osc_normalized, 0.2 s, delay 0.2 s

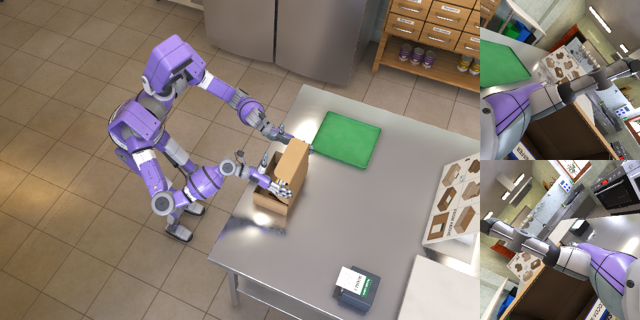R 651 -70 199, 57 80 -20, 77 -60 -19, 96, tips 122 1 32, 27 141 100, 5 148 107, -17 143 100. L 652 7 200, 56 -81 -19, -78 -59 19, 96, tips 122 -2 32, 29 -147 92, 5 -150 105, -16 -145 98. Base. Camera 976 -1034 1753, -27 50 -82, 90 43 -3

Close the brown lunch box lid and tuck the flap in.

[-0.067, 0.001, -0.043, 0.013, -0.137, 0.003, -1.00, 0.000, 0.000, 0.000, -0.003, -0.007, 0.006, 0.000, 0.000, 0.000, -0.002, -0.008, 0.005, -0.063, 0.002, -0.044, -0.019, -0.132, 0.005, -1.00, 0.000, 0.000, 0.000, 0.000, 0.000, 0.000, 0.000, 0.000, 0.000, 0.000, 0.000, 0.000, 0.000, 0.000, 0.000]
